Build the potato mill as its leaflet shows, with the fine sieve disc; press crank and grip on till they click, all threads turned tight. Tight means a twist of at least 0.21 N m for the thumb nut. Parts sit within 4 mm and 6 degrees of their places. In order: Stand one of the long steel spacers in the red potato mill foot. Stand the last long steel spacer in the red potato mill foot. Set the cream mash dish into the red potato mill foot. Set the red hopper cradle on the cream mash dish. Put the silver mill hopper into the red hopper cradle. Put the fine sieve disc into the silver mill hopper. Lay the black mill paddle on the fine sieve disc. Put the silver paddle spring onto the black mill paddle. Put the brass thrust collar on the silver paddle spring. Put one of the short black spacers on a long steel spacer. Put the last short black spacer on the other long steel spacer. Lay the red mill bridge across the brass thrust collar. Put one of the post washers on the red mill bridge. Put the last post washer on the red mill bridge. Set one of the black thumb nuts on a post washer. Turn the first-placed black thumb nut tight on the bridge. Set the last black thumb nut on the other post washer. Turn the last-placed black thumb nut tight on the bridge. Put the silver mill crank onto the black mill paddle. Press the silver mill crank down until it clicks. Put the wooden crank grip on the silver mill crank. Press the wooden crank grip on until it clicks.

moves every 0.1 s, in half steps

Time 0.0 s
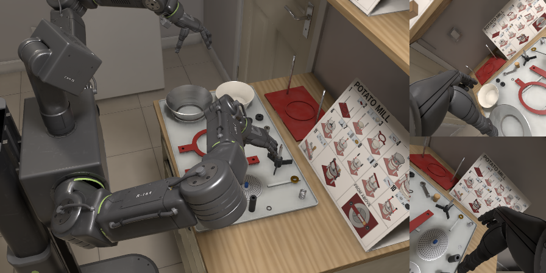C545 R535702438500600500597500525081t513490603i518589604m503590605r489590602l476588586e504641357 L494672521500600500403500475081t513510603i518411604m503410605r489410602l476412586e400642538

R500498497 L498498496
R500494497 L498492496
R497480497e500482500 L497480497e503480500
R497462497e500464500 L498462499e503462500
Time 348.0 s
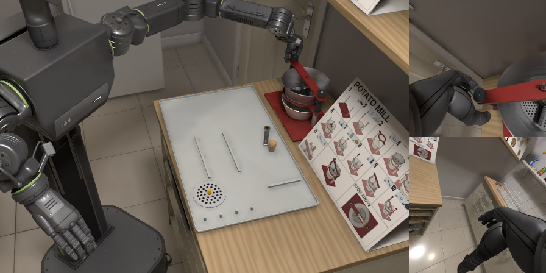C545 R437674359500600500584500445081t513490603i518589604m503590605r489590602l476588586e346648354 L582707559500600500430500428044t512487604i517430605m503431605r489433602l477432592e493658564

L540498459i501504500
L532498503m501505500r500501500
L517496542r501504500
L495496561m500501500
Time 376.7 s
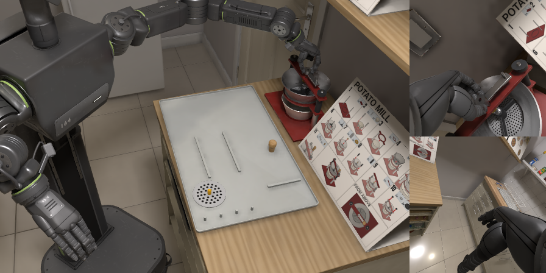C545 R437674358500600500584500445081t513490603i518589604m503590605r489590602l476588586e345648354 L591705537506600493400505493013t512475604i520448605m505449604r491464547l481465543e493660563

Lt503478491i498513495m500509496
L501502498t504475489i498515494m500510495
L500502500t504474489m500511495
L498504501t504475489
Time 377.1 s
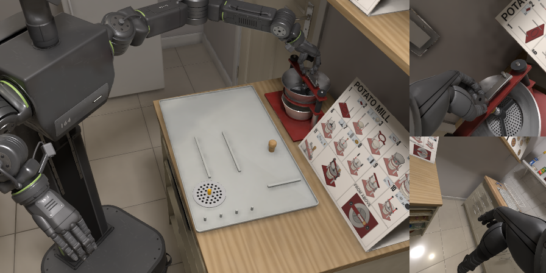C545 R437674358500600500584500445081t513490603i518589604m503590605r489590602l476588586e345648354 L591705536506600493400505493013t512474604i521448605m506449604r491464547l481465543e494661563

L496506501t504476490m499510495
L496506501t503478492i496514495m499509496
L498506501t503481493i496513495m499508496
L498506499t503482494i497512496m499507497
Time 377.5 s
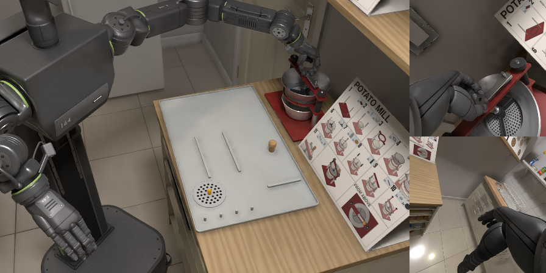C545 R437674358500600500584500445081t513490603i518589604m503590605r489590602l476588586e345648354 L591707537506600493400505493013t512474604i520448605m506449605r491464547l481465543e494661563

Lt503484495i498511496m499506497
L496502499
Lt503484495m500506498
Lt503482494i498512496
L498500501t503478492i498514495m500508497
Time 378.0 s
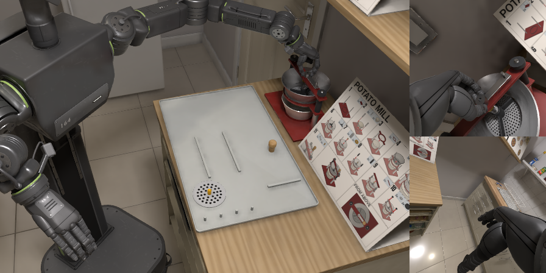C545 R437674358500600500584500445081t513490603i518589604m503590605r489590602l476588586e345648354 L591707537506600493400505493013t513474604i520448605m505449605r491464547l481465543e494661563

Lt502483494i498511496m500507497
L498498501t501494499i499504499m500502499
Lt500501500i500499500m500499500
Lt500502500i500499500m500499500
L498496499t500502500i500498500m500498500
L498490499503500503500t500502500i500498500m500498500
L499480498507500506500t500505500i500494500m500493500r500501501l500500501
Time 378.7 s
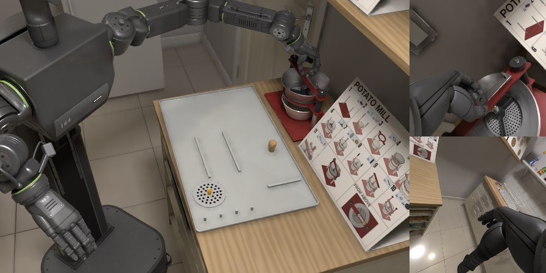C545 R437674358500600500584500445081t513490603i518589604m503590605r489590602l476588586e345648354 L591706537504600494400504493019t513477604i520444606m505446605r491464547l481465543e494661563

L499476498510500509500t500505500m500493500
L500474500510500507500r500501505l501502504
L508482500l501502505
L519488499
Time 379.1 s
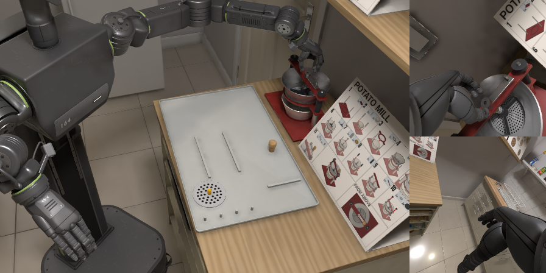C545 R437674358500600500584500445081t513490603i518589604m503590605r489590602l476588586e345648354 L592703537501600500400501493029t513482604i520440606m505440605r491466551l482467547e496661560

L527496501r501502503
L527500499r501501503l500500501
L516506500l500500501
L506508500l500500501
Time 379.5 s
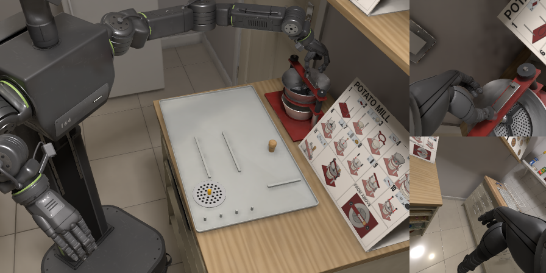C545 R437674358500600500584500445081t513490603i518589604m503590605r489590602l476588586e345648354 L596703536500600500400500493030t513482604i520440606m505440605r492467554l482467549e500663555

L498510499r499500501l500500502
L496512501
L498514501
L499516502
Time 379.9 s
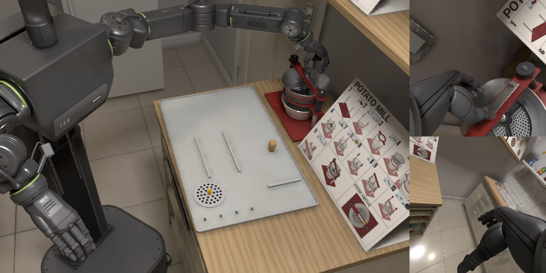C545 R437674358500600500584500445081t513490603i518589604m503590605r489590602l476588586e345648354 L596704536501600500400501493028t512480604i520440606m505440605r491467555l482467550e500663555

L502520501t500502501
L501522502t501503502
L501522502t501504502
hold
Lt502506502
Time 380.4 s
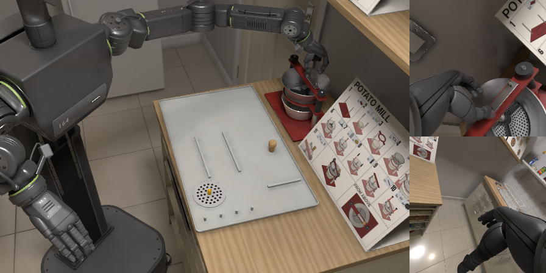C545 R436674358500600500584500445081t513490603i518589604m503590605r489590602l476588586e346647354 L595704536500600500400500493026t511478604i520440606m505440605r491467555l482467550e500664555

hold
L503520503500500500500t503507501
Lt503508501
Lt503509501
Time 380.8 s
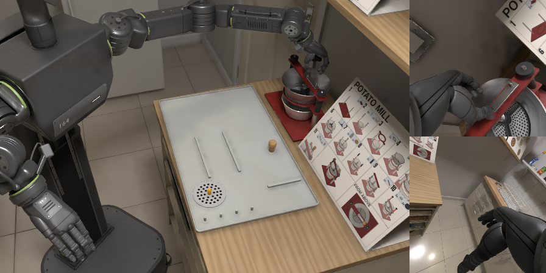C545 R436674358500600500584500445081t513490603i518589604m503590605r489590602l476588586e346647354 L596704536500600500400500493027t512479604i520440606m505440605r491467555l482467550e500664554

hold
L499512502t503509502
L499504502t504509502
L499496502
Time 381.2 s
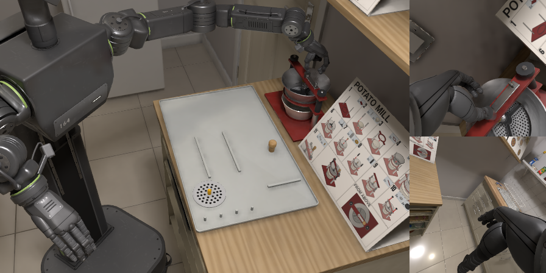C545 R437674358500600500584500445081t513490603i518589604m503590605r489590602l476588586e346647354 L596704536500600500400500493029t512481605i520440606m505440605r491467555l482467550e500664554

L498488501t504509501
L487488501
L475488499t502506500
L468492497t498497499
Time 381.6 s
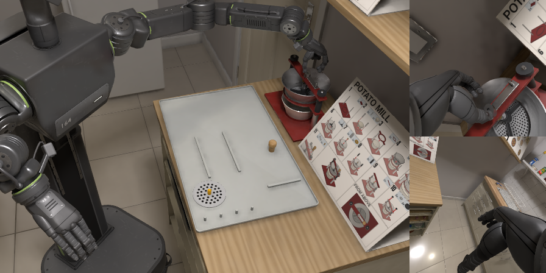C545 R437674358500600500584500445081t513490603i518589604m503590605r489590602l476588586e345648354 L594703536500600500400500493036t516489605i520440606m505440605r491467555l482467550e499663557

L468498497t497494499
L478510498
L490518499
L496522499
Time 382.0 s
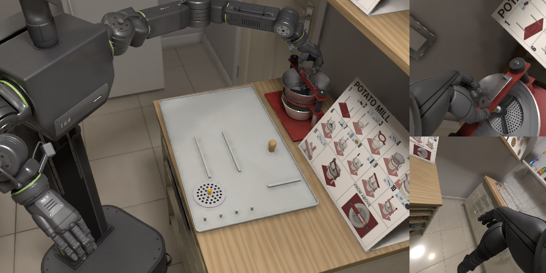C545 R437674358500600500584500445081t513490603i518589604m503590605r489590602l476588586e345648354 L591705536500600500400500493031t513483605i520440606m505440605r491467555l482467550e496662560

L498520499
Lt500499500
L496506501
hold
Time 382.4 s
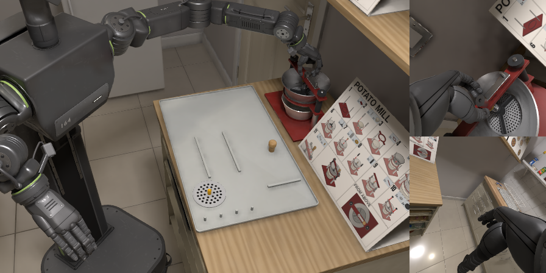C545 R437674358500600500584500445081t513490603i518589604m503590605r489590602l476588586e345648354 L591707536500600500400500493030t513482605i520440606m505440605r491467555l482467550e496662560

hold
L498498499
Lt500497500i500504500m500502501
Lt500495500i500506500m500504501
L498500499t500495500i500506500m500505500
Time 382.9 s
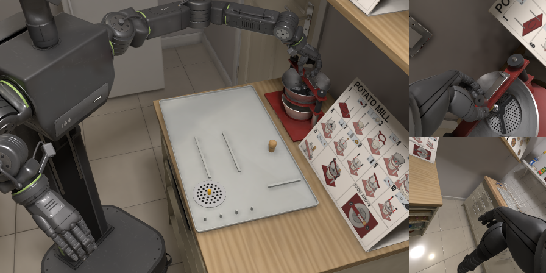C545 R437674358500600500584500445081t513490603i518589604m503590605r489590602l476588586e345648354 L591707536500600500400500493023t513479605i520444606m505442606r491467555l482467550e496662560

Lt500495500i500506500m500506500
Lt499496500m500505500
Lt500499500m500501500
Lt501489497i499507498m500504498r500499499l501500499
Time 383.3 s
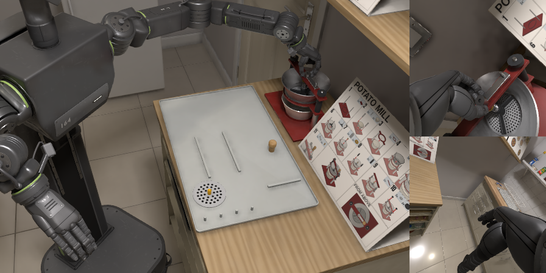C545 R437674358500600500584500445081t513490603i518589604m503590605r489590602l476588586e345648354 L591707536500600500400500493017t513477605i520447606m505447606r491467555l482467550e496662560

Lt502479492i498512495m499509495r500500498l501500498
Lt503474489i497514494m499511494r500500497
L498496501l501500498
L498492501t503475489i498515494m500510495r500500498l501500498
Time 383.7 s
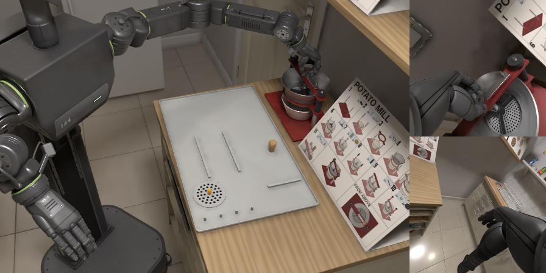C545 R437674358500600500584500445081t513490603i518589604m503590605r489590602l476588586e345648354 L591707536500600500400500493013t513473604i519447605m505448604r491467553l482467548e496662560

L498490501r500500498
L498490499r500500498l500500498
L496490499
Lt503478491i497514495m499510496r500500498l500500498
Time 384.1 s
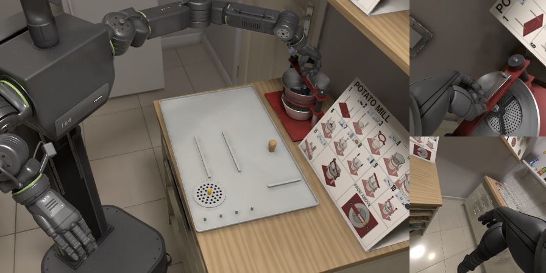C545 R437674359500600500584500445081t513490603i518589604m503590605r489590602l476588586e345648354 L591707536500600500400500493013t513473604i521448605m505448604r492467551l482467546e496662560

Lt503480491i497513495m499508496r500499498
Lt503482493i497512496m499508497r500499498l500499498
Lt503484494i497511496m500506497
Lt502488496i498508497m500504498
Lt501496499i499503499m500502499l500501500
L496490499t499500500i501500500m500499500r500500501l500501501
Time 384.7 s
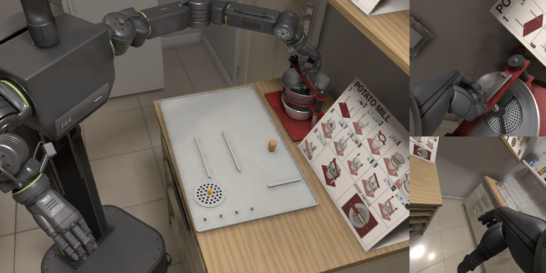C545 R437674359500600500584500445081t513490603i518589604m503590605r489590602l476588586e345648354 L591707536500600500400500493015t513475604i521447605m505448604r492466548l482466544e496662560

Lt500501500i501499500m500499500
L496490499t500501500i501498500m500498500
L495478496t500502500i500497500m500497500
L491462489t500505500i500494500m500494500r500500501l501500501
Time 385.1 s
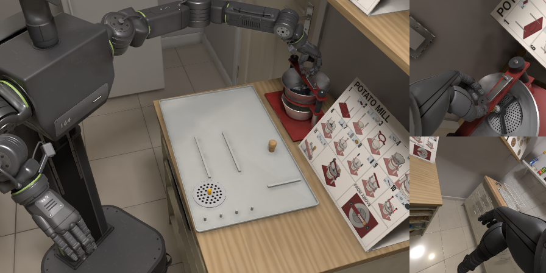C545 R437674358500600500584500445081t513490603i518589604m503590605r489590602l476588586e345648354 L590705536500600500400500493018t512476604i522445605m505446605r492466549l482467545e496662560

L478460467t500506500i499494500r500501502l500500502
L460472443500502500500m500496501r500501503l500500503
L444496418500506500500i499498500
L435520405500508500500i499500500m500498500r500500502l500500502
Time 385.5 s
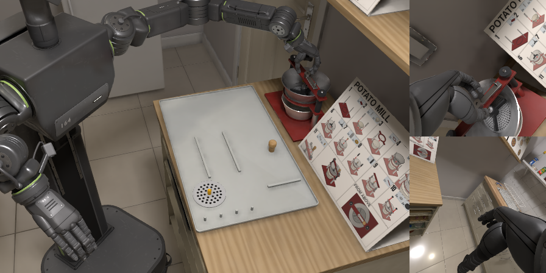C545 R437674358500600500584500445081t513490603i518589604m503590605r489590602l476588586e345648354 L585700527501600500400501494030t512482604i521439605m505440605r492467552l482467547e494660562

L434540401499510502500r500500502
L434552401499510502500l501500501
L436562401499510502500l501500501
L437568406499510502500r500500501
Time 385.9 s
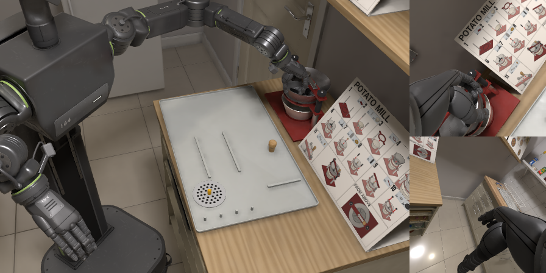C545 R437674358500600500584500445081t513490603i518589604m503590605r489590602l476588586e345647354 L573708509501600500400501500030t512482604i520439605m505439605r492467554l482467549e494662562

L440574411499510502500r500499501l500500501e514524481
L444578418500508500500
L450586426500508500500r500499501
L459588439
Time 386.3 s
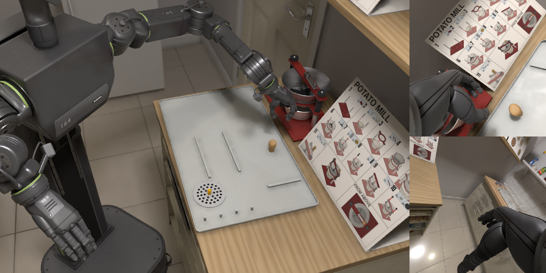C545 R437674358500600500584500445081t513490603i518589604m503590605r489590602l476588586e346648354 L563722494501600501400500505030t512482604i520439605m505439605r492466555l482467550e497668558

L470578458498506501500
L484558477
L492534492
L496514499500500500500
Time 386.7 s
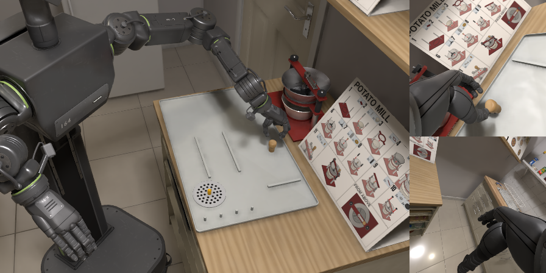C545 R437674358500600500584500445081t513490603i518589604m503590605r489590602l476588586e345648354 L559734488500600500400500508030t512482604i520439605m505439605r492466555l482467550e498673555

hold
hold
L498510499t500503500i500496500m500497500
L498522499t500506500i500494500m500494500
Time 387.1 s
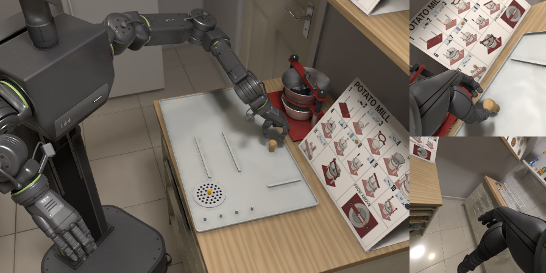C545 R437674358500600500584500445081t513490603i518589604m503590605r489590602l476588586e345648354 L559736488500600500400500508033t512483604i520438605m505438605r492466555l482467550e498674554

L498532501
L498534501
L498528501
L498520501
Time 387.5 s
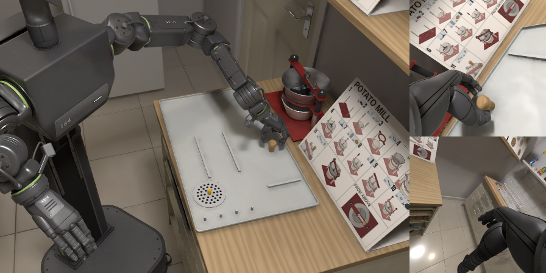C545 R437674358500600500584500445081t513490603i518589604m503590605r489590602l476588586e345648354 L559742488500600500400500507042t512488604i520434605m505433605r492466555l482467550e498676553

L498512501
hold
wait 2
L498500499t501496500i500503500m500502500
L498502499501500498500t501491500i500509500m500508500
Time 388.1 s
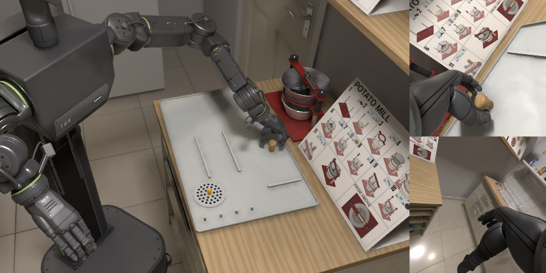C545 R437674358500600500584500445081t513490603i518589604m503590605r489590602l476588586e345648354 L559743488500600500400500507041t512488604i520434605m505433605r492466555l482467550e498677553

Lt500488500i500512500m500511500
L499500502t500498500i500501499m500503500
Lt500494499i499503499m500502499r500500499
Lt501486496i499507498m500506498r500500497l500500498
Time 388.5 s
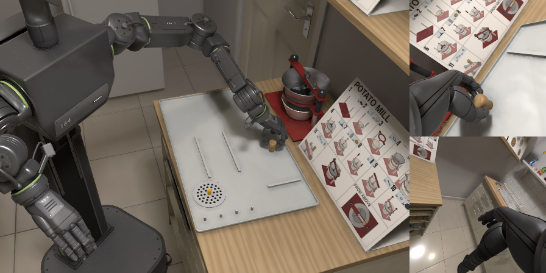C545 R437674358500600500584500445081t513490603i518589604m503590605r489590602l476588586e345648354 L559743488500600500400500508026t512480604i520441605m505441605r492466555l482467550e498677553

Lt502478493i499512497m500511497l501500498
hold
Li498510497r500500498l501499498
Lt502482494m500509497r500500498
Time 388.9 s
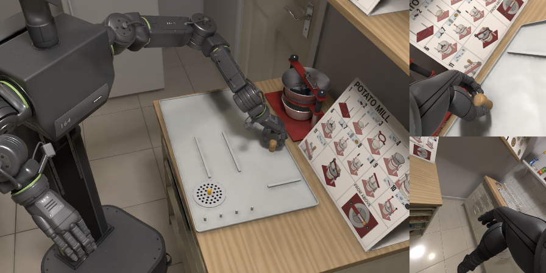C545 R437674358500600500584500445081t513490603i518589604m503590605r489590602l476588586e345648354 L559743488501600500400500507019t513475603i520444605m505443605r492466552l483467547e498677553

Lr500500498l500500498
Lr500500498l500500498
hold
L498496501t502481494r500500498l500500498
L499478502
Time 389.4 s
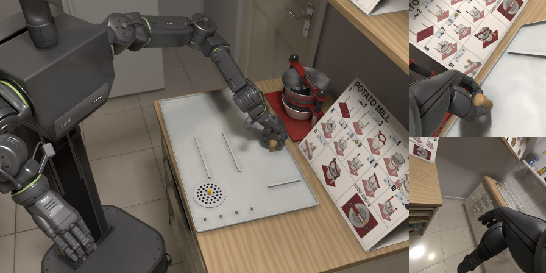C545 R437674358500600500584500445081t513490603i518589604m503590605r489590602l476588586e345648354 L559743488500600500400500507019t513475604i519444605m505443605r492466550l482466545e498677553

L503454505
L513424514r500499499l500499499
L524402525
L537390537
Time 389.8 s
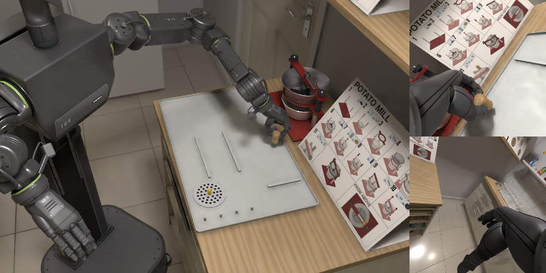C545 R437674358500600500584500445081t513490603i518589604m503590605r489590602l476588586e345648354 L561732490501600500400501507019t513475604i519444605m505443605r492465548l482466543e498672555

L549390549
L555394555r499499499
L559398558
L563402559e506468500
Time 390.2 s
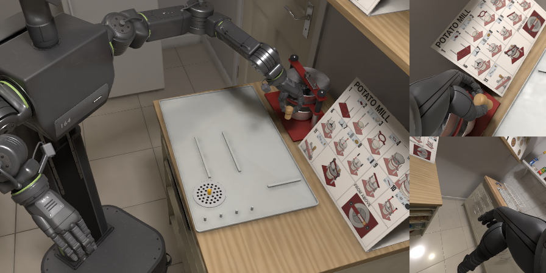C545 R437674358500600500584500445081t513490603i518589604m503590605r489590602l476588586e345648354 L571712499500600500400500507019t513475604i519444605m505443605r491465547l482465543e497666558

L566406562e510474493
L571410567
L572418570
L571438567
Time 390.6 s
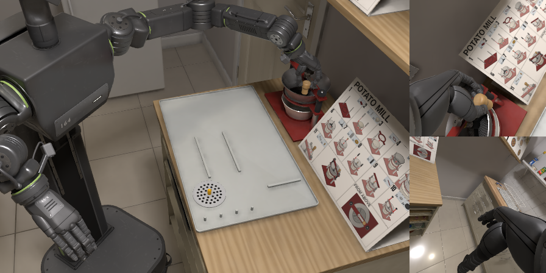C545 R437674358500600500584500445081t513490603i518589604m503590605r489590602l476588586e345648354 L584696511500600500400500508019t513475604i519444605m505443605r491464547l482465543e499662556

L564462561
L546494544
L527516528
L511520513
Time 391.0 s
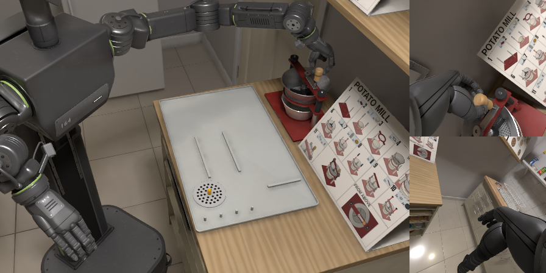C545 R437674358500600500584500445081t513490603i518589604m503590605r489590602l476588586e345648354 L594693519500600500400500508019t513475604i519444605m505443605r491464547l482465543e503662551

hold
hold
hold
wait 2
L496500499
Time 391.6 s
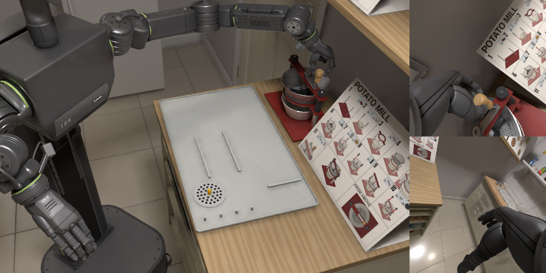C545 R437674358500600500584500445081t513490603i518589604m503590605r489590602l476588586e345648354 L595695520500600500400500508019t513475604i519444605m505443605r491464547l482465543e503662551

L492500498499500502500
L490502497499500504500
L493504496
L497506497
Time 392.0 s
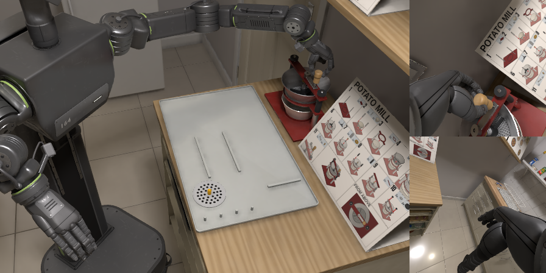C545 R437674358500600500584500445081t513490603i518589604m503590605r489590602l476588586e345648354 L594695520499600500400499507019t513475604i519444605m505443605r491464547l482465543e503662551

L498504501
hold
L495500503
L494502498
